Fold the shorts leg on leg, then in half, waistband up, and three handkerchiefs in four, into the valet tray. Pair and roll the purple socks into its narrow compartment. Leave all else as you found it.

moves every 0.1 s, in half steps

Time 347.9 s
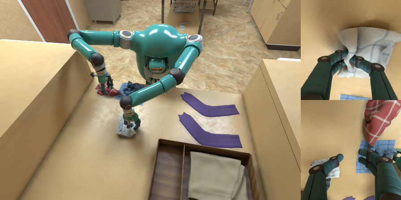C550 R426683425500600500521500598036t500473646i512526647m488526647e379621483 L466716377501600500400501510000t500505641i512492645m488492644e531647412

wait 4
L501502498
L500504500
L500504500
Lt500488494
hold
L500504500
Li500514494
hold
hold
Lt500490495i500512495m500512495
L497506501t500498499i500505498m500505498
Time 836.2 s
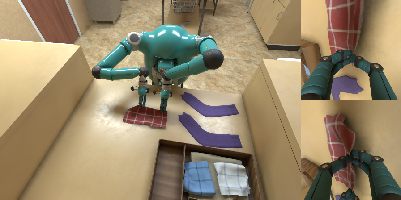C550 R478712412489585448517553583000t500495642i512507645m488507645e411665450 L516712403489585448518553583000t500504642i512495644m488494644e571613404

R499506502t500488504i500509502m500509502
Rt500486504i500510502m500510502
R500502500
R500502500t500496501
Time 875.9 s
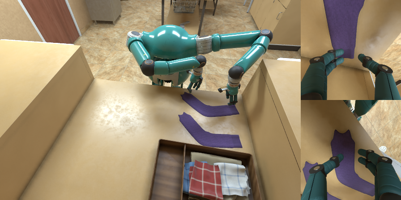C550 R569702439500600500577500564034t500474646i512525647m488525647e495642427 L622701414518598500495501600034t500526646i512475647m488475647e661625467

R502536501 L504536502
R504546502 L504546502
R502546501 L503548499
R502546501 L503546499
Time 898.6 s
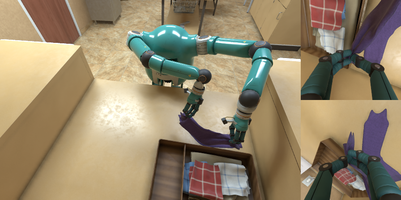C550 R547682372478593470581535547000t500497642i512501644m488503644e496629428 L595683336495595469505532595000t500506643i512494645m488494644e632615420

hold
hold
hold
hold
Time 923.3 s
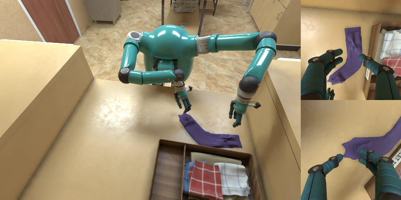C550 R547704400519594471551466421038t500472646i512526647m488527647e461651423 L604680362504599487479488403039t500529646i512472647m488472647e641610432

R505508494502500501500
R508516488504500504500
R512522486506500505500
R514520482505500503500
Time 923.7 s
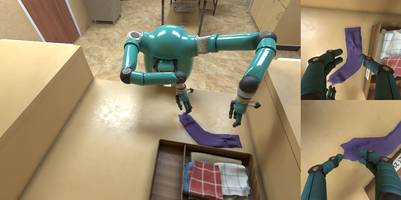C550 R548707398517595474552469420038t500472646i512526647m488527647e465652423 L604681362504599487479488403039t500529646i512472647m488472647e641610432

R514522482505500503500
R513522484507500504500
R512522486506500505500
R511518488504500504500
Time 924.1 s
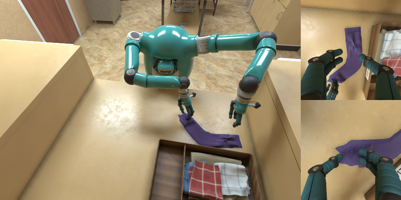C550 R551712395514597479553475419038t500472646i512526647m488527647e470654423 L604680362504599487479488403039t500529646i512472647m488472647e641610432

R506510492
R502504496
hold
hold
hold
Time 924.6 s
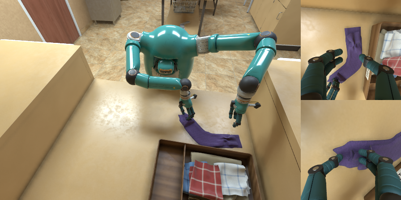C550 R552714394513597480553476419038t500472646i512526647m488527647e472655423 L604680362504599487479488403039t500529646i512472647m488472647e641610432

R500502500
R501506498
R501508498
R501506498
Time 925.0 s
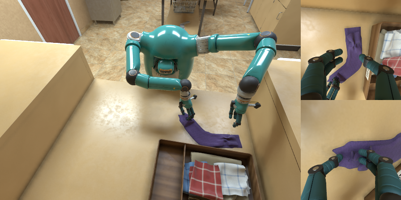C550 R552715393513597480553476419038t500472646i512526647m488527647e472655423 L604681362504599487479488403039t500529646i512472647m488472647e641610432

R501506498
R501508498
hold
hold
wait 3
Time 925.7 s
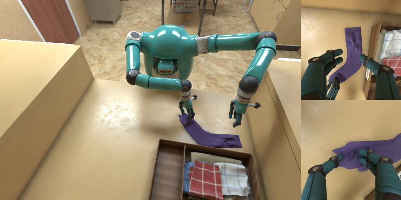C550 R552715393513597480553476419036t500473645i512526647m488527647e472655423 L604681362504599487479488403039t500529646i512472647m488472647e641610432

Rt500498501
R501506498503500499500
Rt500501500i500499500m500498500
R502508496t500505499i500496499m500495499
R502506496t500501500i500499500m500499500
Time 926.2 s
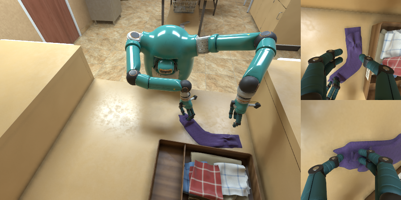C550 R552715393513597481553477418035t500473645i512526646m488526647e473656423 L604681362504599487479488403039t500529646i512472647m488472647e641610432

R502504496t500507499i500494499m500494499
R504504497t500501501i500498500m500497500
R504504496t500503499i500496499m500496499
Rt500509497i500492498m500492498
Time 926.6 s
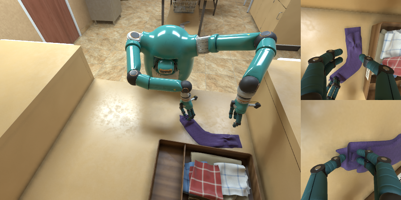C550 R553716392513597481553477418025t500479644i512522646m488521646e473656423 L604680362504599487479488403039t500529646i512472647m488472647e641610432

R502502496t500499500i500500501m500499500
R502500496t500504500i500497500m500496500
R502500496t500497503i500500502m500500502
R504500497t500500502i500497501m500498501
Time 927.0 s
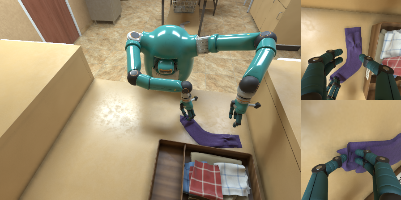C550 R553716392513597481553477418018t500483644i512518646m488517646e474656423 L604680362504599487479488403039t500529646i512472647m488472647e641610432

R504500497t500499501i500499500m500500501
R502502496t500507498i500494498m500494498
R502502496t500502501i500497500m500497500
R502502496t500503501i500497501m500496501
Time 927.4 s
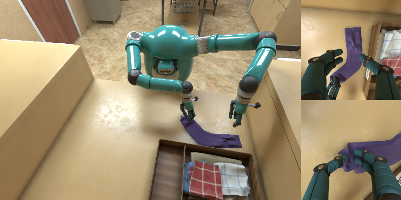C550 R553716391513597481553477418011t500486644i512514646m488514646e474656424 L604681362504599487479488403039t500529646i512472647m488472647e641610432

R502500496t500499501i500501501m500501501
R502500496t500507497i500495498m500495498
R503502495t500515493i500488495m500488495
R503504495t500522489i500482492m500483492
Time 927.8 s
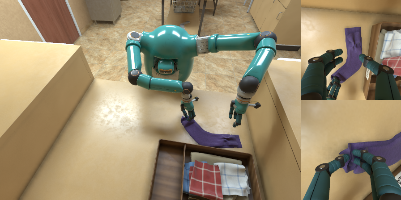C550 R554716390513597481553477418002t500491643i512510645m488510645e475656424 L604680362504599487479488403039t500529646i512472647m488472647e641610432

R502504496t500517492i500486494m500486494
R503504499m500486494
R503504499
R501506498t500516491i500486494
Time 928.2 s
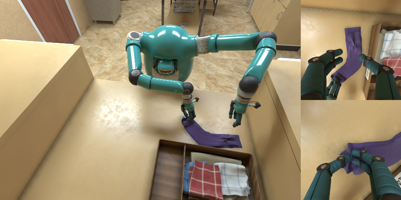C550 R554716390513597481553477418000t500492643i512510645m488509645e476656424 L604680362504599487479488403039t500529646i512472647m488472647e641610432

hold
hold
R500506500
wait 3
R493490505496498498500
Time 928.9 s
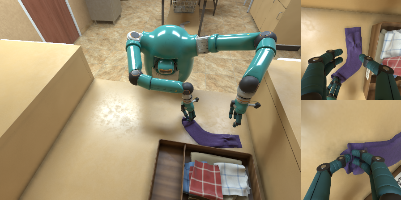C550 R554717390513597481553477418000t500492643i512510645m488509645e476656424 L604680362504599487479488403039t500529646i512472647m488472647e641610432

R487474512493496496500
R481470515491496495500
R478476518491494495500
R473488518494494495500i500486494
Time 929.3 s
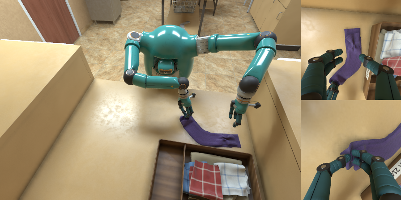C550 R550711393517595475555469423000t500492643i512509645m488509645e468654423 L604680362504599487479488403039t500529646i512472647m488472647e641610432

R469496518497492496500
R462498521498492499500m500485494
R458498521498490499500t500517491
R453498521498490499500
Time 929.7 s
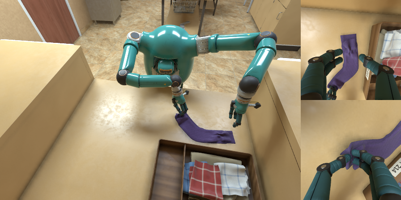C550 R542710397521594474560467427000t500492643i512509645m488509645e458655424 L604680362504599487479488403039t500529646i512472647m488472647e641610432

R450500524499490497500m500485493e440496512
R447500525499492497500i500485493
R447500525496492498500
R447502525498490499500
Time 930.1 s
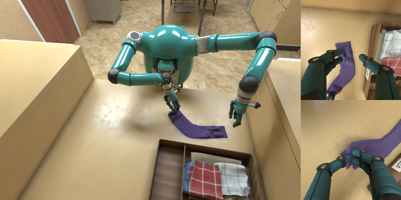C550 R531710403524593473564464432000t500492643i512509645m488509645e444655427 L604681362504599487479488403039t500529646i512472647m488472647e641610432

R448498523499490497500
R449500521499492497500
R449500521498492499500
R451500522500494500500
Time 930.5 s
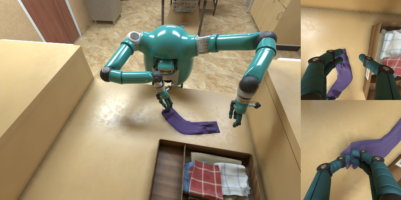C550 R521710407527593474567463436000t500492643i512509645m488509645e431655432 L604680362504599487479488403039t500529646i512472647m488472647e641610432

R452500520502494501500
R452500520502494501500
R453500521500494500500
R454500519500494500500
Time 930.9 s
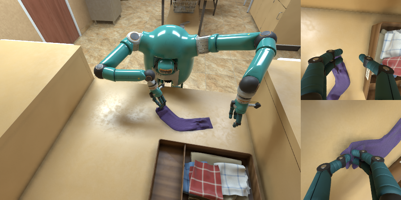C550 R510710412528593475570463439000t500492643i512509645m488509645e421654439 L604680362504599487479488403039t500529646i512472647m488472647e641610432

R454500519
R455500518502496501500e459484533
R458500517502494501500e460484534
R458500517500494500500e462488535
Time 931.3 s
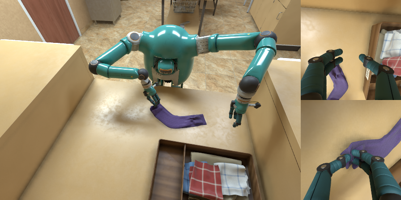C550 R500710416529593477572463442000t500492643i512509645m488509645e412652446 L604680362504599487479488403039t500529646i512472647m488472647e641610432

R460502518500496500500e464490536
R461500514500496500500
R467498512500496500500
R478502507
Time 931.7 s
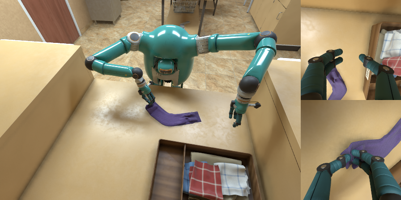C550 R492710419529593478574463444000t500492643i512509645m488509645e405649453 L604680362504599487479488403039t500529646i512472647m488472647e641610432

R492500503
hold
hold
R506494496504504506500
R512486490510506512500
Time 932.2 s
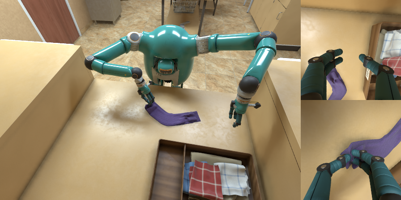C550 R492709419528594478574465443000t500492643i512509645m488509645e405649453 L604680362504599487479488403039t500529646i512472647m488472647e641610432

R513482487512508515500
R514484485512510515500
R516486486512510515500
R517488484514510516500
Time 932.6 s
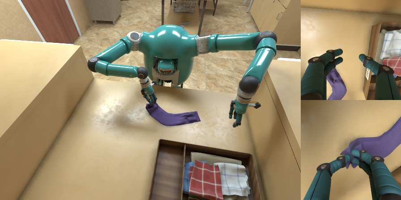C550 R495706416516598486573479435000t500492643i512509645m488509645e414645443 L604680362504599487479488403039t500529646i512472647m488472647e641610432

R516492481515506519500
R517494480515502519500
R519496480518500518500
R519496480518500518500
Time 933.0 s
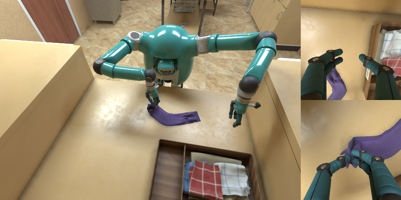C550 R499705412502600498573497431000t500492643i512509645m488509645e426643434 L604681362504599487479488403039t500529646i512472647m488472647e641610432

R519498480517500520500
R522502480517500520500
R522508480518500518500
R522512478516500517500
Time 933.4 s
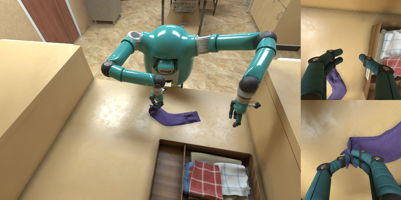C550 R503705408488599511572516432000t500492643i512508645m488508645e440642428 L604680362504599487479488403039t500529646i512472647m488472647e641610432

R522516480516498517500
R519518480514498516500
R514522485511500514500
R512522486508500511500i500486494
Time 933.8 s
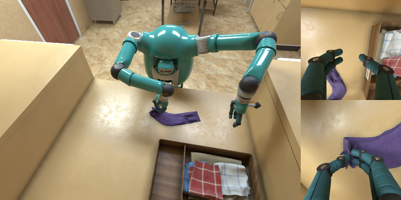C550 R506709404477595522569532435000t500492643i512508645m488508645e453644424 L604681362504599487479488403039t500529646i512472647m488472647e641610432

R510524489507500508500
R506522492506500505500
R504514497
hold
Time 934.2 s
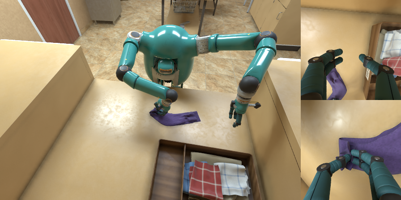C550 R508713403472593526568538437000t500491643i512508645m488508645e459647423 L604681362504599487479488403039t500529646i512472647m488472647e641610432

R500502500
hold
hold
R503500495494500495500t500512494i500491496m500490496
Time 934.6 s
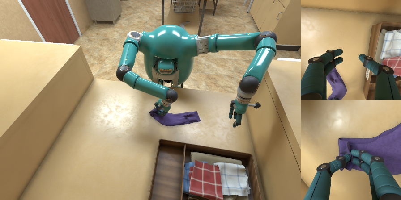C550 R508713403473593525568537437000t500491643i512508645m488508645e459647423 L604681362504599487479488403039t500529646i512472647m488472647e641610432

R507498490487500487500t500501499i500501499m500500499
R506496492483500480500t500490502i500509501m500509501
R504494496481502479500t500491502m500508501e453490508
R505494494481502479500t500484502i500513501m500514501
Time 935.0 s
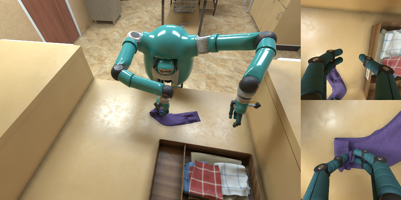C550 R509712401486598513571519432015t500483645i512516646m488515646e452646424 L604681362504599487479488403039t500529646i512472647m488472647e641610432

R508496493482500482500t500492501i500506501m500506501
R512496490486500484500t500492500i500508500m500508500
R514494485487500487500t500497500i500505500
R517494484487500487500t500495500i500507500m500507500
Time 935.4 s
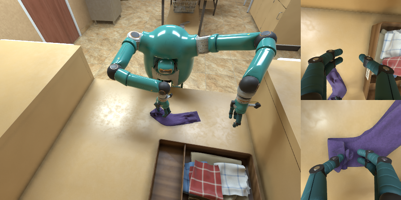C550 R513711398497600502573503431033t500474645i512524646m488524646e446646426 L604680362504599487479488403039t500529646i512472647m488472647e641610432

R517490484488500485500
R513480488486500484500t500495500i500505500m500506500
R505472494482500482500t500496500i500504500
R493466505480500478500t500496500i500504500m500504500
